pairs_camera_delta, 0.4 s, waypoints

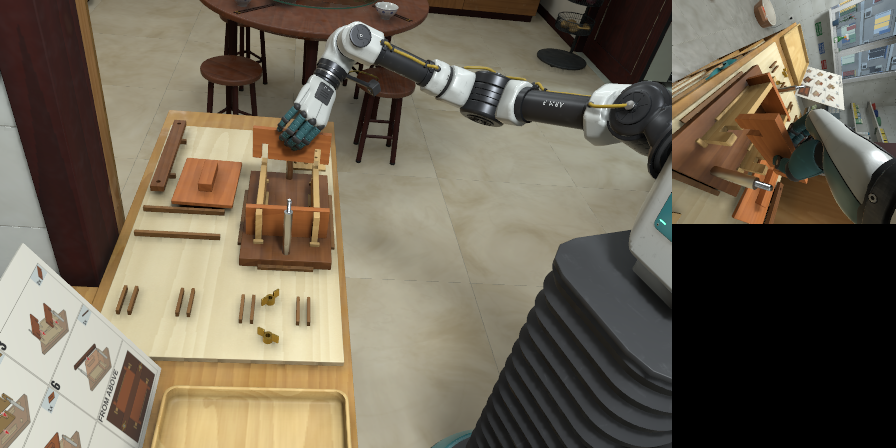R -89 -174 1172, -63 61 49, 3 64 -77, 8, tips 16 34 124, 21 57 125, 4 56 125, -13 55 121, -28 53 109. Base. Camera 777, 10 -77 -63

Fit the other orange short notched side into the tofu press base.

position x=+0 y=+2 z=+0 rotation rx=+1.9 ry=-1.5 rz=-1.0 grip=-8 thumb thumb_x=-1 thumb_y=+7 thumb_z=-2 index index_x=+0 index_y=-4 index_z=-1 middle middle_x=+0 middle_y=-2 middle_z=-1 ring ring_x=+0 ring_y=-1 ring_z=+0 little little_x=+0 little_y=+1 little_z=+0 | base forward=+0 left=+0 turn_left=+0.0
